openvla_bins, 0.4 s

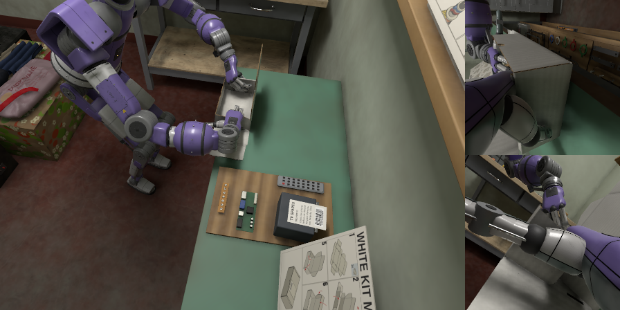R -2 -123 1230, 6 15 99, 19 -97 13, 89, tips 122 2 32, 21 104 124, 5 107 125, -12 107 121. L 59 -293 1298, 76 47 46, 27 -86 43, 6, tips 13 -34 124, 21 -57 124, 4 -54 124, -12 -51 121. Base. Camera 1674, 5 -58 -81

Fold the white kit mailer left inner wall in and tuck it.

128 128 128 128 128 128 196 128 128 128 128 128 128 128 128 128 128 128 128 128 124 122 128 128 128 0 128 129 128 128 128 128 128 127 128 128 128 128 128 128 128
